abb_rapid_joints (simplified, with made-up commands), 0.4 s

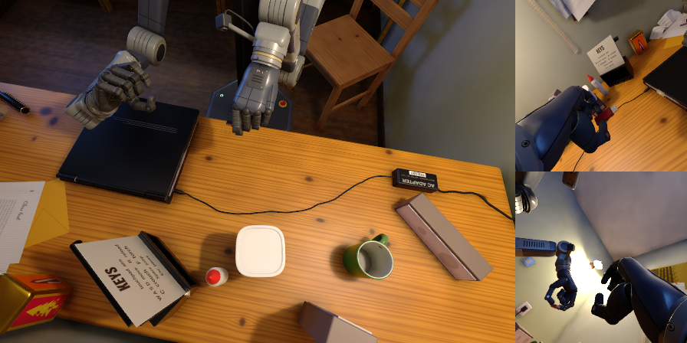R joints 24 42 -19 55 139 -94 -102, 544 -122 230, 23 97 0, -29 6 95, 10, tips 17 29 106, 18 64 108, 6 43 74, -10 40 66, -22 39 60. L joints -17 44 2 104 -5 -96 2, 564 70 179, 25 -5 -97, -95 18 -25, 6, tips 18 -32 107, 18 -60 108, 7 -45 63, -10 -43 56, -22 -41 51. Torso joints 445. Base. Camera 854 127 631, -39 -2 -92, -14 99 3
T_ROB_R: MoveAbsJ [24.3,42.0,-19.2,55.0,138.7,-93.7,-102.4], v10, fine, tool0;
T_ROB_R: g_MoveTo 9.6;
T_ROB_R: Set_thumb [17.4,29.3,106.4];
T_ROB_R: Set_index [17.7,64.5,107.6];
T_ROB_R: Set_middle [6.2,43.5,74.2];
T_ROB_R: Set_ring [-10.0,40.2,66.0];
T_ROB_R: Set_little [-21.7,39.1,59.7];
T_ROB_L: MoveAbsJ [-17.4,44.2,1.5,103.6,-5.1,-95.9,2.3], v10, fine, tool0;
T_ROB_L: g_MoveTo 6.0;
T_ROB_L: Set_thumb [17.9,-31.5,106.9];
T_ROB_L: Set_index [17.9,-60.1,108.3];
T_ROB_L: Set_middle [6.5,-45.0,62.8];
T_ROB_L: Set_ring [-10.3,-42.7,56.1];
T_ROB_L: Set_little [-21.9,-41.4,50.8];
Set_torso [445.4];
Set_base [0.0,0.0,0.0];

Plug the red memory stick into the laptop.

T_ROB_R: MoveAbsJ [22.5,44.2,-19.2,51.7,139.3,-94.1,-102.3], v40, fine, tool0;
T_ROB_R: g_MoveTo 9.9;
T_ROB_R: Set_thumb [17.5,29.2,106.2];
T_ROB_R: Set_index [17.6,64.6,107.6];
T_ROB_R: Set_middle [6.3,43.6,73.6];
T_ROB_R: Set_little [-21.5,39.1,59.8];
T_ROB_L: MoveAbsJ [-26.6,52.9,-4.0,93.8,-12.7,-96.2,12.4], v300, fine, tool0;
T_ROB_L: g_MoveTo 0.0;
T_ROB_L: Set_thumb [17.5,-39.6,102.9];
T_ROB_L: Set_index [19.8,-49.2,101.6];
T_ROB_L: Set_middle [6.5,-44.5,63.5];
T_ROB_L: Set_ring [-10.6,-42.1,55.8];
T_ROB_L: Set_little [-21.5,-41.4,50.7];
Set_base [0.0,-0.1,0.0];
